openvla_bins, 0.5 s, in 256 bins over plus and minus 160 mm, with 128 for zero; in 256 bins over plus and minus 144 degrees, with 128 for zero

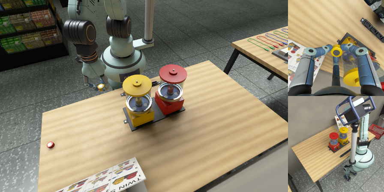R -199 -42 642, 3 65 76, 89 -35 28, 24, tips 0 -19 146, 19 11 146, -17 10 146. Base. Camera 718, -3 -65 -76

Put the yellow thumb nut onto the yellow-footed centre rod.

209 92 92 127 105 101 17 128 128 128 128 128 128 128 129 128 128 128 128
